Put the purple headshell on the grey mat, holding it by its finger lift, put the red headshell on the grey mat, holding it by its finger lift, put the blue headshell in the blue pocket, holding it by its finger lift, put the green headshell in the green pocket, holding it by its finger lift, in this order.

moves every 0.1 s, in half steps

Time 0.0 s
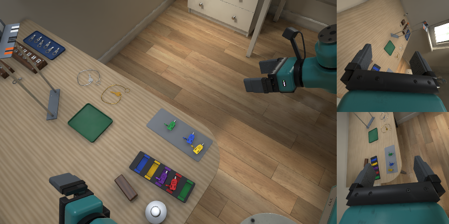C560 R552631353427556540560522577094 L440615269425544549514437577094

hold
R496504498
R491508495
R479520486500498497500
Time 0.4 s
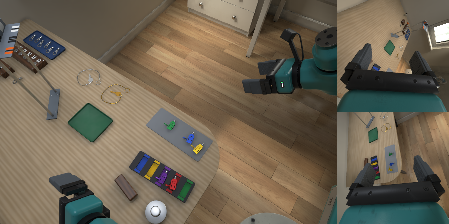C560 R550632352427556540560522577094 L440615269425544549514437577094

R467532477501498494500
R453546468499496493500
R442554461501496492500
R436562456500496490500
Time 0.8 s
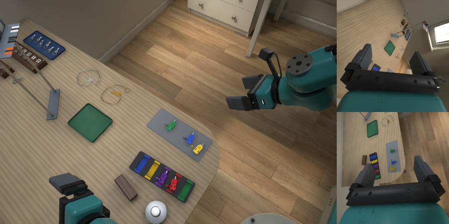C560 R539643344430560538559518579094 L440615269425544549514437577094

R433564453500496490500
R434564455500494490500
R433566453500494490500
R432564454501496492500
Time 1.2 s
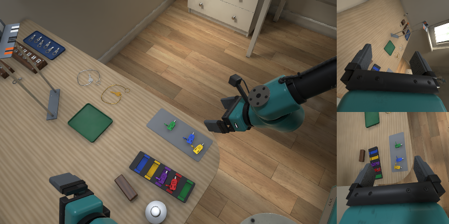C560 R525657334433566535557514581094 L440615269425544549514437577094

R432564454501496492500
R433564453500494490500
R433564453500494490466
R433566456500496490500
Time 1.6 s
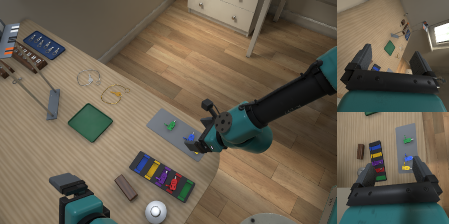C560 R512669326437570534555510583089 L440615269425544549514437577094

R432566454500496490500
R434564455501494492500
R433566456501494492500
R434566457498494491500
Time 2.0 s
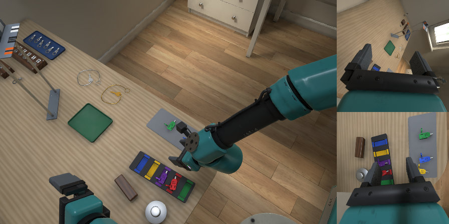C560 R495686315441575532552505585060 L440615269425544549514437577094

R435566459498496491500
R437566461501496492500
R435568462501494492500
R444564470499494493500
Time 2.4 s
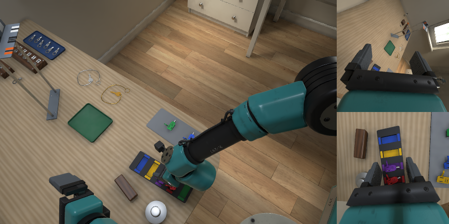C560 R482700306446579530550502587060 L440615269425544549514437577094

R454556477499496493500
R467540487499498496500
R481526495500498497500
R492514499
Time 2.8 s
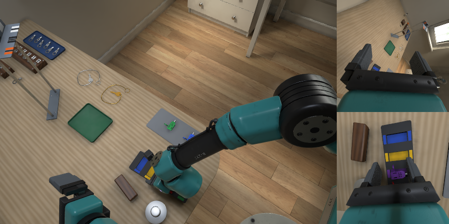C560 R476709304448580529548500588060 L440615269425544549514437577094

hold
hold
R500500500
hold
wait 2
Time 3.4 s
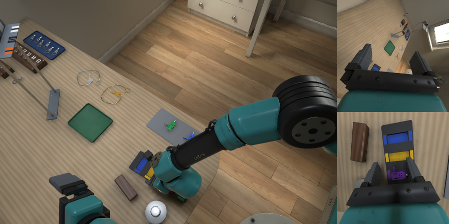C560 R475709304448580529548500588060 L440615269425544549514437577094

R497504500499500498460
R497508500499500498460
R496514501500498500460
R494516502500498500462
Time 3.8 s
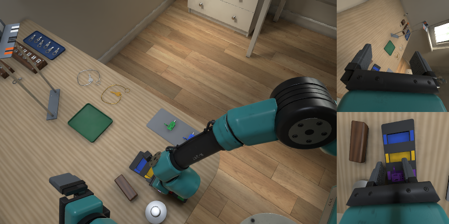C560 R475711304448581528547500588038 L440615269425544549514437577094

R494516502
R496510501
hold
hold
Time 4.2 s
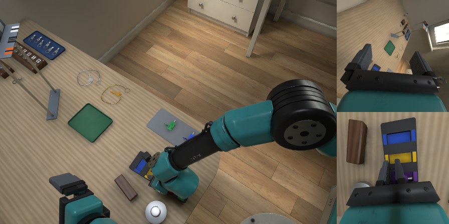C560 R474713304448581528547500588013 L440615269425544549514437577094

R500500500499498498487
hold
hold
hold
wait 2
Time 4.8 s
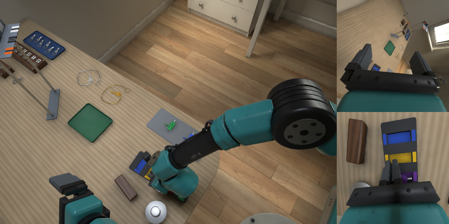C560 R474713304449581527547500588003 L440615269425544549514437577094

R500492500501502502500
R501482504502502503500
R506474518504502505500
R513474540505502506500
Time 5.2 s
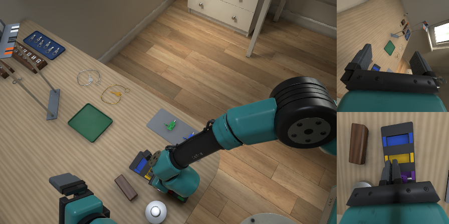C560 R474710305447580529548500588003 L440615269425544549514437577094

R520482565507504509500
R525492584509506511500
R530496594510506513500
R530498598510506513500
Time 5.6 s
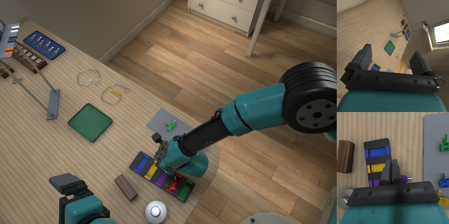C560 R479707320443574534550499587003 L440615269425544549514437577094

R530496594510504513500
R529498589509504511500
R526502579507506509500
R519506561506504508500
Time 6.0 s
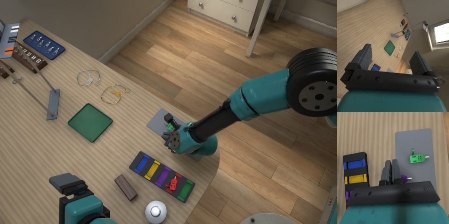C560 R485707340437567540553498585003 L440615269425544549514437577094

R510510535505502506500
R505512516
R501510504503502500500
hold
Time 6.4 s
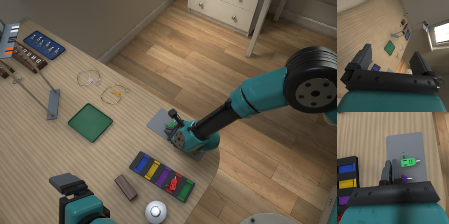C560 R487709347436563543554498584003 L440615269425544549514437577094

R500502500
hold
hold
R500500500
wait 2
R500502500
R500506500
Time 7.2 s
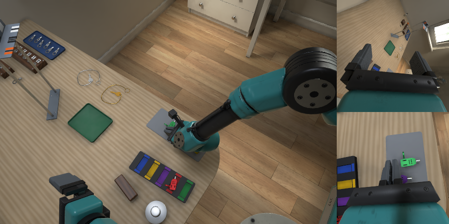C560 R487710347436563544555497584003 L440615269425544549514437577094

R498510501500498500500
R498512501
R500510503500498500500
hold
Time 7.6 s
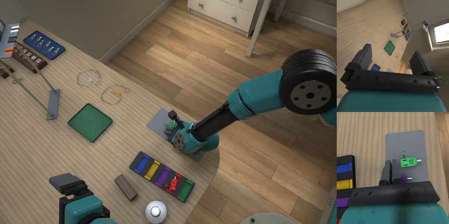C560 R487712347435563543553497584003 L440615269425544549514437577094

R500502500
R500502500500500500510
hold
hold
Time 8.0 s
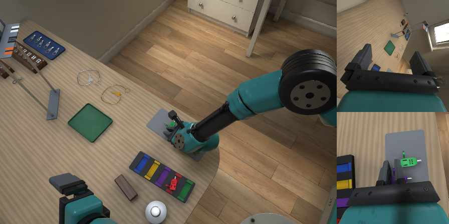C560 R487712347435563543553497585012 L440615269425544549514437577094

hold
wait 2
R500490500499498498500
R501480494499496498517
R499470476498492497500
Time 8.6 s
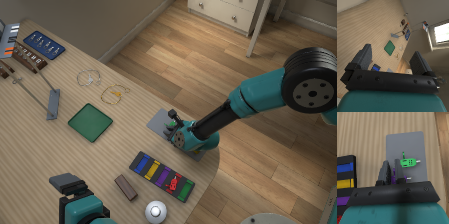C560 R487710347435564542552497585013 L440615269425544549514437577094

R496470450495488494540
R494480424494486489538
R494492404494484489500
R493500394494482489500
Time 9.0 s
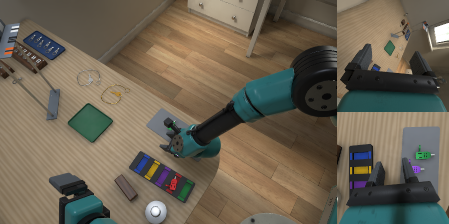C560 R486705332436569533543497590049 L440615269425544549514437577094

R494502388493482488500
R494504391493482488500
R493504394491482489500
R496508410493484491500
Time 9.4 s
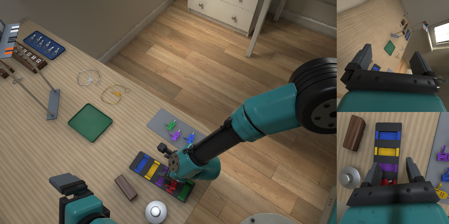C560 R485706308439576521530499595060 L440615269425544549514437577094

R495512428494486492500
R496514452495490494500
R498512474
R500508490499498498500
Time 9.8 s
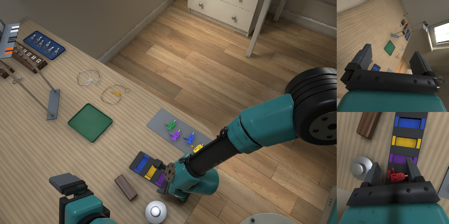C560 R484708297441579514524500597060 L440615269425544549514437577094

R501504494
hold
hold
hold
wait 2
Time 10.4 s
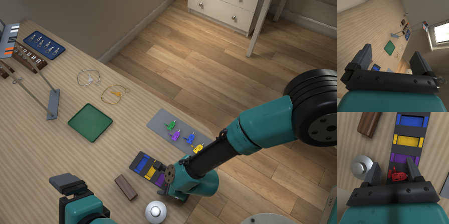C560 R484709296441580514523500597060 L440615269425544549514437577094

R498502501500500500460
R498506501500500500460
R497512502500500500460
R497516502502500499462
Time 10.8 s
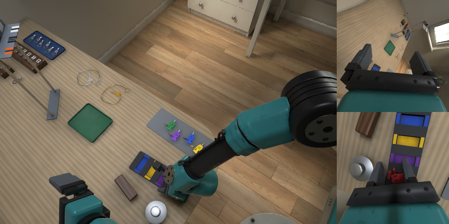C560 R484710296441580514523500597042 L440615269425544549514437577094

R497512502
R497508500
hold
R500502500
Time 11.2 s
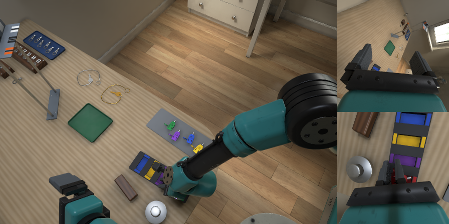C560 R483712296441580514523500597013 L440615269425544549514437577094

hold
R500500500500500500487
hold
hold
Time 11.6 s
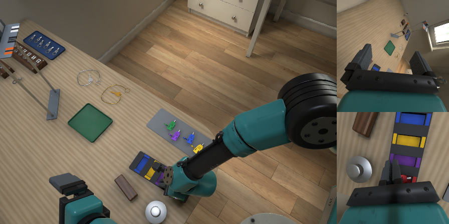C560 R483712296441580514523500597004 L440615269425544549514437577094

hold
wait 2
R500490500
R499480506501500502500
R492476529502500503500
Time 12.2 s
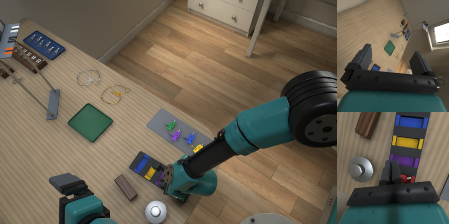C560 R483710297441579515523499597003 L440615269425544549514437577094

R486480557505502504500
R480486582506502505500
R475494598509500505500
R472498610511500507500
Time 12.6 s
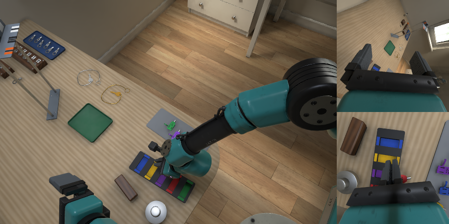C560 R478707316438576519524494597003 L440615269425544549514437577094

R472498608509502508500
R473498609509502508500
R474498606509500505500
R474498606509500505500
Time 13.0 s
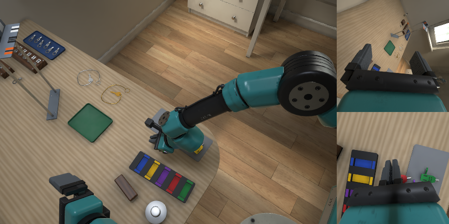C560 R473707336435572524525490596003 L440615269425544549514437577094

R474498606509500508500
R477502591508500507500
R480506576506502505500
R487512545505502504500
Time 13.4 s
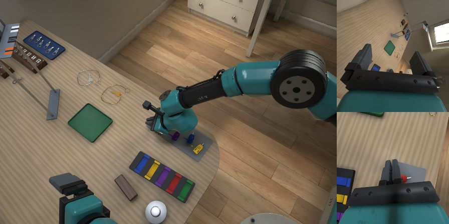C560 R468708358432567529526485595003 L440615269425544549514437577094

R493514521
R498510507
hold
hold
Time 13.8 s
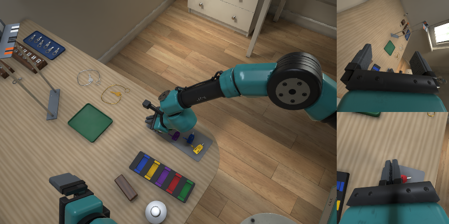C560 R468710359432567530526484595003 L440615269425544549514437577094

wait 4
R500502500
R499506498
R499510498
R499510498
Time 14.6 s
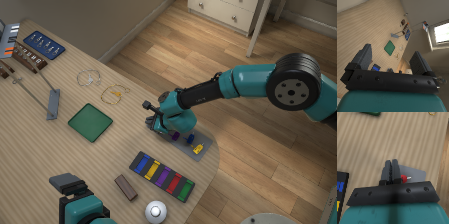C560 R467711359432567530526485595003 L440615269425544549514437577094

R498508501
R499506498
R500504500
R500500500500500500510
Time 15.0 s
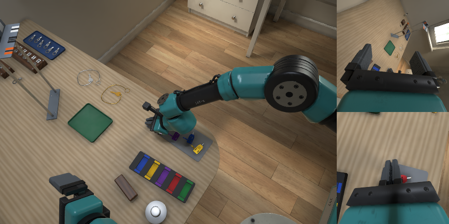C560 R467712359432567530526485595003 L440615269425544549514437577094

hold
R500500500
hold
hold
hold
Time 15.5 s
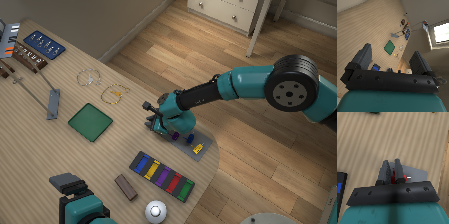C560 R467712359432567530526485595013 L440615269425544549514437577094

R500490500
R503480498498502501517
R521472491496506501500
R541472481492508499540
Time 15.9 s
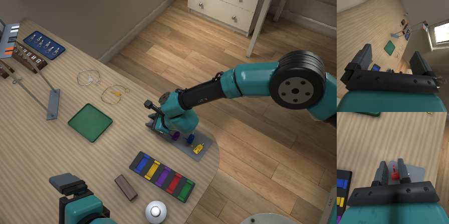C560 R470708357432567530529487595030 L440615269425544549514437577094

R562480472492510499534
R574494465492510499500
R582500459489512499500
R592504459489514499500
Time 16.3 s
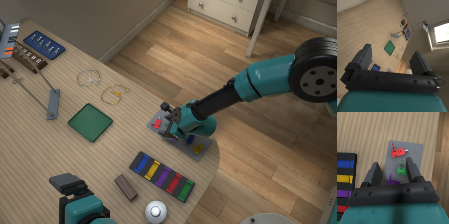C560 R487706350435570530537494593060 L440615269425544549514437577094

R583508461489512499500
R569512469492510499500
R551514478493508498500
R527514486496506498500
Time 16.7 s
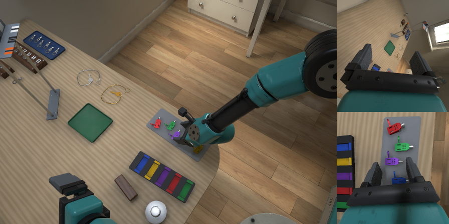C560 R500708344438572530543499590060 L440615269425544549514437577094

R512510493
R505506496
hold
hold
hold
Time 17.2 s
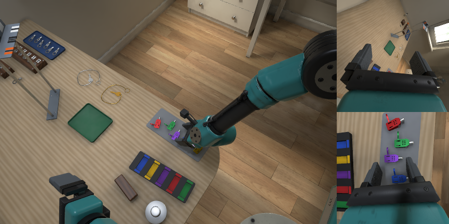C560 R501709343438572530543499590060 L440615269425544549514437577094

hold
hold
R500502500498500501460
R500506500498500501460
R498512501500502500460
